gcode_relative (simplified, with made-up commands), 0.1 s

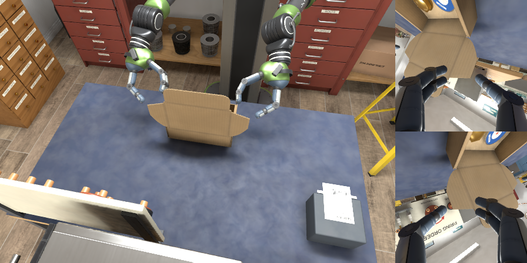R 598 -201 175, 72 55 -43, -47 84 29, 53, tips 0 -36 146, 12 34 146, -12 34 146. L 579 93 175, 78 -45 -43, 35 89 -29, 52, tips 0 35 145, 12 -34 146, -12 -34 146. Base. Camera 1080 101 764, -53 -18 -83, -27 96 -4

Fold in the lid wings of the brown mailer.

T1 G91 G1 X14.5 Y1.6 Z-0.1 A0.2 B-0.5 C1.5 S52.5
T2 G91 G1 X14.3 Y0.6 Z-0.1 A-0.4 B-0.4 C-1.2 S52.6
